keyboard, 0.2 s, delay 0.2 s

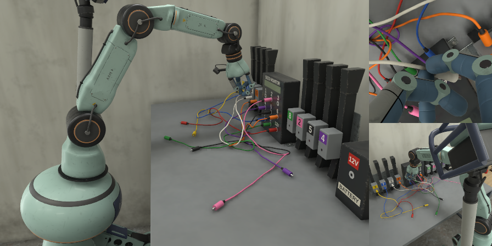R 219 298 1138, 24 96 11, 85 -27 45, 13, tips 0 28 103, 8 -1 135, -8 -1 135. Base. Camera 447, -2 33 94, 100 6 0

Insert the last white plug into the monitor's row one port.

> d8 f3 s6 e7 j1
